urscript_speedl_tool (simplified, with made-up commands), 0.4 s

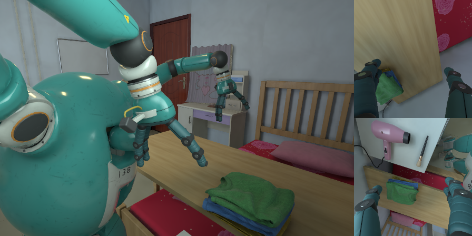R -15 186 388, 28 96 10, -86 20 47, 126, tips 0 -75 145, 12 74 147, -12 74 146. L 249 183 850, 31 95 -3, 90 -29 33, 126, tips 0 75 145, 12 -74 147, -12 -75 146. Base. Camera 1273, 0 24 97, 100 -1 0

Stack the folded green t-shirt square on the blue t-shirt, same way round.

right: speedl(in_tool([0.005, 0.004, -0.011, -0.01, 0.02, 0.00]), a=5)
right: rq_move(0)
right: set_thumb([0.000, 0.000, 0.000])
right: set_index([0.000, 0.000, 0.000])
right: set_middle([0.000, 0.000, 0.000])
left: speedl(in_tool([0.028, -0.008, -0.012, 0.00, 0.00, -0.04]), a=5)
left: rq_move(0)
left: set_thumb([0.000, 0.000, 0.000])
left: set_index([0.000, 0.000, 0.000])
left: set_middle([0.000, 0.000, 0.000])
set_base([0.000, 0.000, 0.000])
